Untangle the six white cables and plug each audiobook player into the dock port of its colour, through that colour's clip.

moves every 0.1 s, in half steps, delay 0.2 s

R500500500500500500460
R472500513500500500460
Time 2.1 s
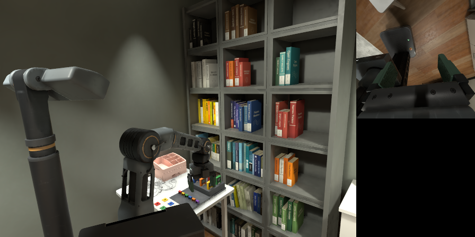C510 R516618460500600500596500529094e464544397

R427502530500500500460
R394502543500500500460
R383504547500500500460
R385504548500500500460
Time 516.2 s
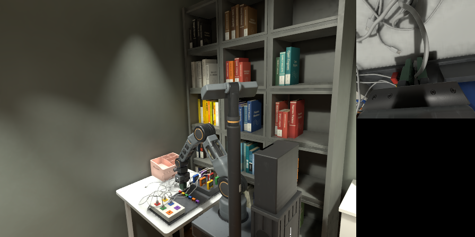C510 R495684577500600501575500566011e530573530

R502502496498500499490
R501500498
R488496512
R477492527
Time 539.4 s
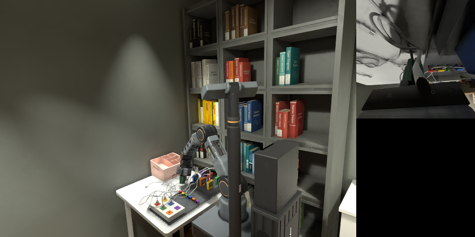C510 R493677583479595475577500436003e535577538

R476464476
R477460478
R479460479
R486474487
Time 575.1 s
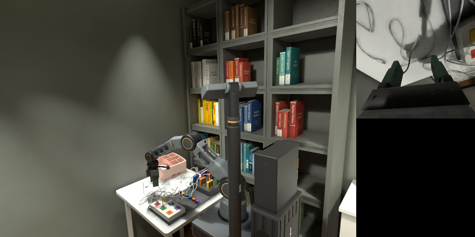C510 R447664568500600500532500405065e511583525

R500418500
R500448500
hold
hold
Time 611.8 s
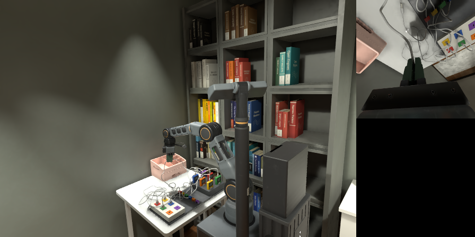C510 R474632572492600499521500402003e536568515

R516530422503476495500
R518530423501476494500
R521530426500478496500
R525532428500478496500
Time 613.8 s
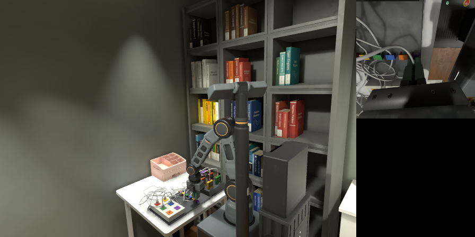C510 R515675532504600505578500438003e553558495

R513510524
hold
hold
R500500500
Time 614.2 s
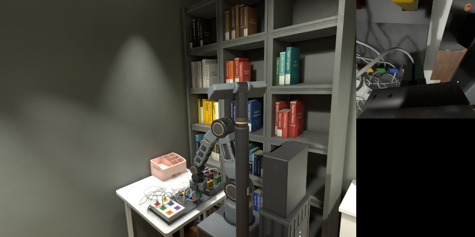C510 R519678538502600503580500440003e551559500

hold
hold
R499500506500492500500
R499500513500484500500
R498500514497480501500
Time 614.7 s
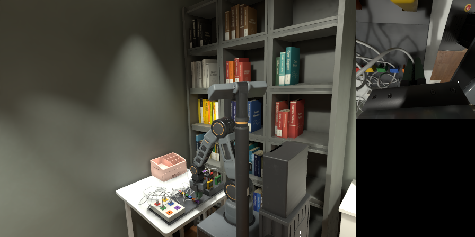C510 R519678538502600503580500440003e551559500

R497500512497482501500
R497510505
R499518502
R500522500
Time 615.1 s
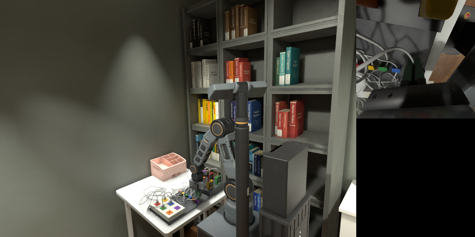C510 R518679541501600502587500451003e550560502

R501522498500504500500
R499518497500512500500
R500514496500518500500
R499508497502514501500
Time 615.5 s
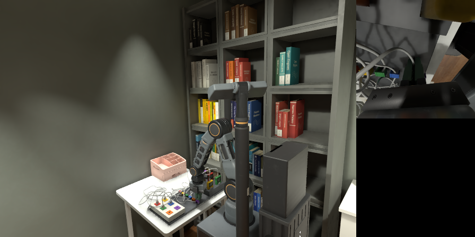C510 R518683541501600502586500449003e547561505

hold
R500500500
hold
hold
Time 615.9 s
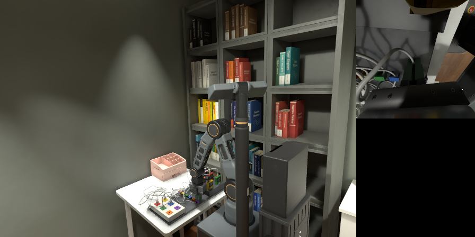C510 R518685541501600503582500443003e546562506

R500502500
hold
R500502500
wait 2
R499500502500504500500
R497500503500508500500
R493500506500514500500
R492498507500518500500
R490500507500520500500
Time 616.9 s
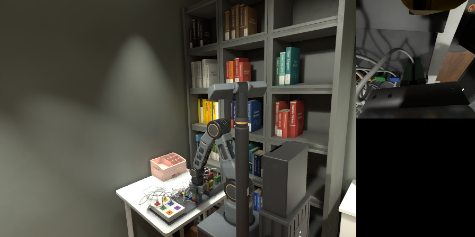C510 R518685541501600502580500441003e546562507

R491500505500518500500
R494500504
R499500502500504500500
hold
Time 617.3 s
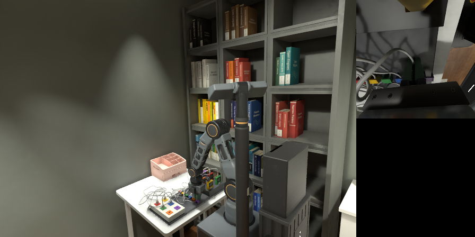C510 R516685542502600502572500431003e545563507

hold
R495500506500508500500
R492500512500514500500
R493500510500512500500
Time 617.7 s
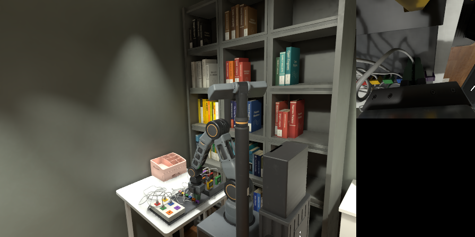C510 R516685542502600502571500429003e545563508

hold
hold
hold
R500500500500500500514
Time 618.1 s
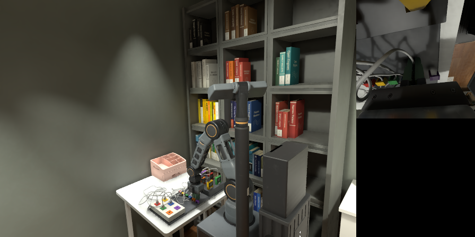C510 R515685544502600502565500424003e544563509

hold
hold
hold
hold
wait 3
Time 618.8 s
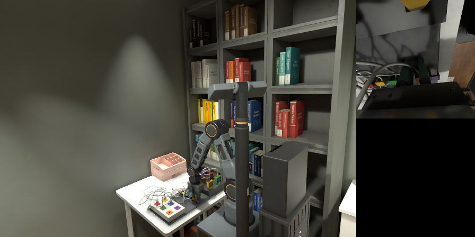C510 R515685544502600502565500424017e544563509

hold
R497460497
R492420494
R484400488
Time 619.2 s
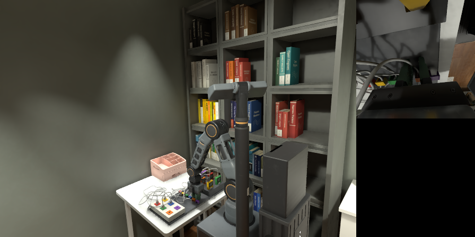C510 R515684544502600502565500424017e544563509

R476404489500500500503
R469404510498504499500
R467404538498508499500
R454430571500514500500
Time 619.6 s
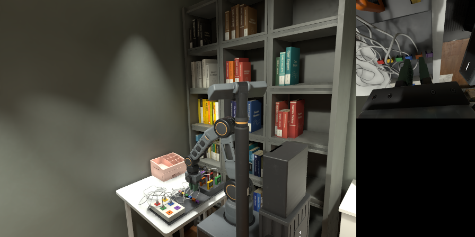C510 R511664542502600502565501424017e554558496

R445462591499518502500
R436488605497522501500
R435500607499522502500
R440520596502522501500
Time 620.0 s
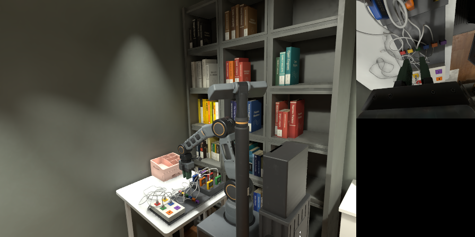C510 R501652557501600501557500418020e551559499

R448542584502520501500
R462572564499520502500
R474596547499520502500
R480606533501518503500
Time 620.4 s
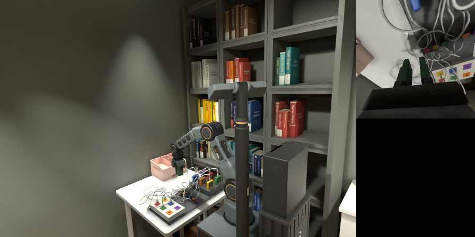C510 R489657575501600500544500410020e539568516

R485600524501514503500
R491574514
R496546509
R498520504
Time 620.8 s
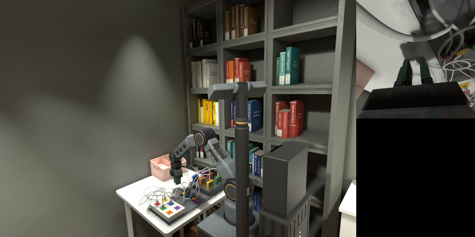C510 R485677582500600499533499406020e530578527

hold
hold
R500500500
hold
hold
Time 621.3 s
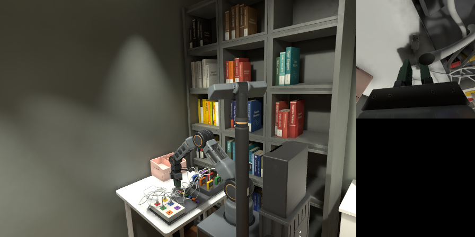C510 R485681582500600500533500406020e528582529

R499518502
R499534502
R499540502
R500530500
R500516500
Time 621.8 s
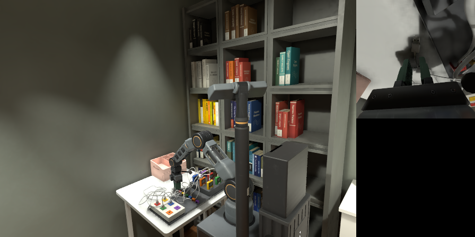C510 R485687583500600500533500406020e527584531

hold
hold
R500500500500500500492
hold
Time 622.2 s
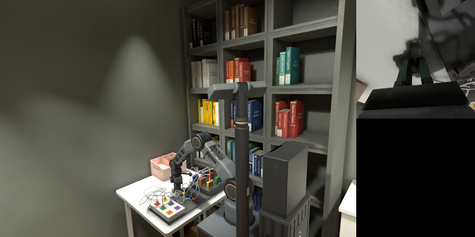C510 R485689583500600500533500406020e526585532

hold
hold
hold
R500500500500500500495
hold
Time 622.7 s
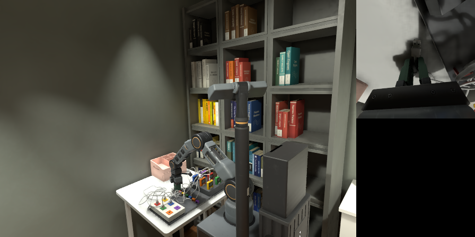C510 R485689583500600500533500406012e526585532

R500500500500500500497
hold
hold
hold
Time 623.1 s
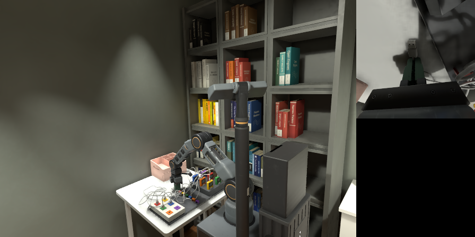C510 R485689583500600500533500406003e526585532

hold
R494484508
R488468516
R481468527500498500500
R477482531500496500500
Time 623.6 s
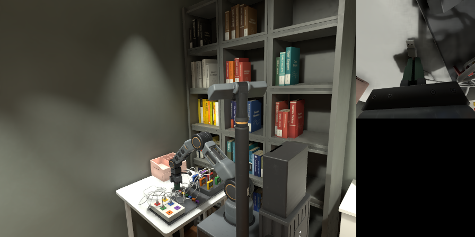C510 R484687584500600500533500406003e526585532

R471498533500494500500
R471508533500492500500
R477522527500492500500
R485530517
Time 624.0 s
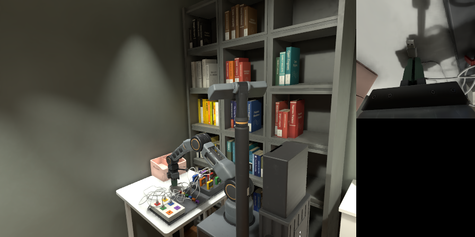C510 R479684590500600500536500407003e525588534

R492522507
R497510503
hold
hold
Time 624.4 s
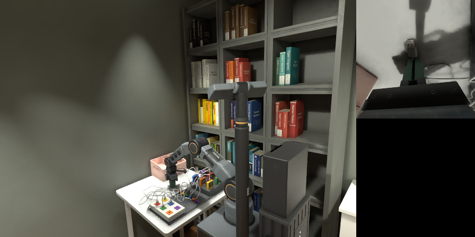C510 R476688593500600500539500408003e522595537

hold
R500498500500500500523
hold
R500500500
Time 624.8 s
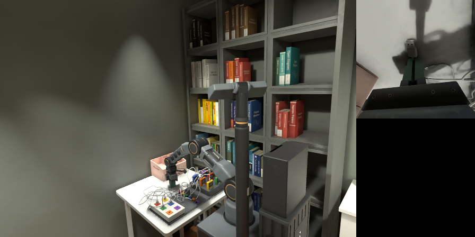C510 R476688593500600500539500408003e522595537

hold
hold
hold
R500494500
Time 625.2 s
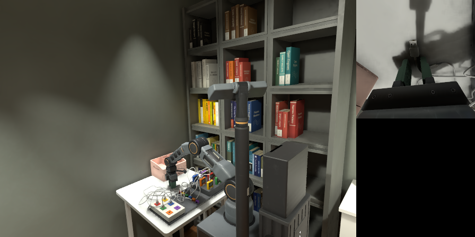C510 R476688593500600500539500408026e522595537

R500468500
R500440500
R500426500
R500434500
